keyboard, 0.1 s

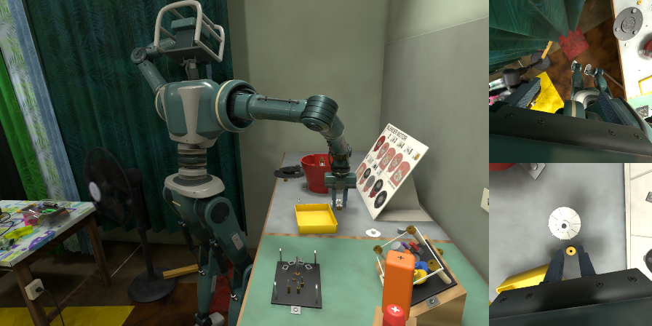R 326 516 1008, -1 100 1, 97 1 -23, 26. L -213 18 1500, 0 100 0, 69 0 -73, 110. Base. Camera 541, -2 30 95, 100 8 0

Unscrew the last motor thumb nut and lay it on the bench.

R> a1 r22 w5 e3
